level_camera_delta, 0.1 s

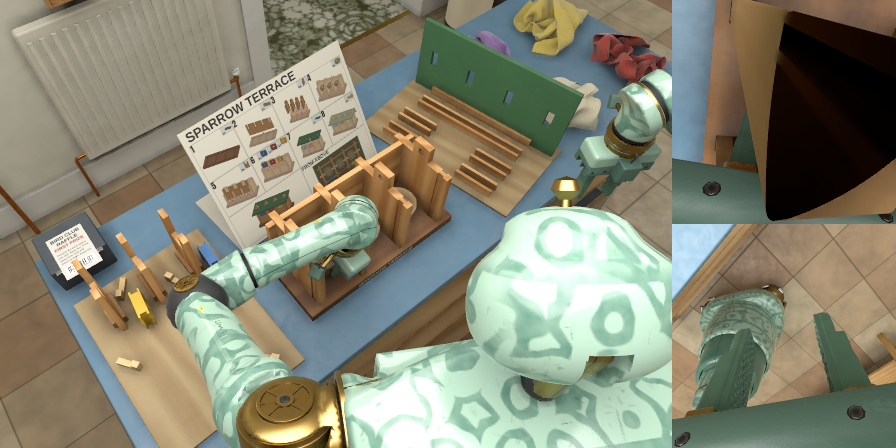R 457 741 564, 0 100 1, 99 0 13, 44. L -8 941 520, -19 97 13, -61 -23 76, 20. Base. Camera 1005, 0 83 55, 100 0 0

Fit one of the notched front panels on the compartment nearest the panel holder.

R500500500500500500500 L504473495 B500500500
